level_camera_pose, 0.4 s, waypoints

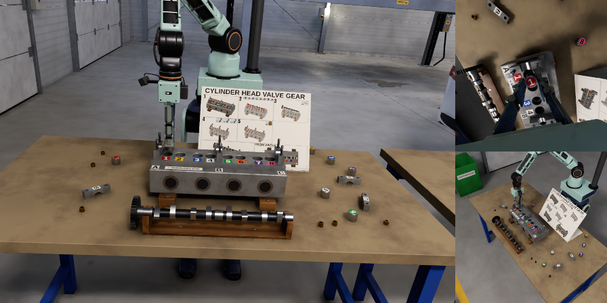R -148 410 1031, 0 100 0, -4 0 100, 29. Base. Camera 1387, 3 39 92, 100 -7 0
R463603508500600500496500600029 B500500500

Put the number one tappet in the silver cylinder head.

R463602507500600500496500600000
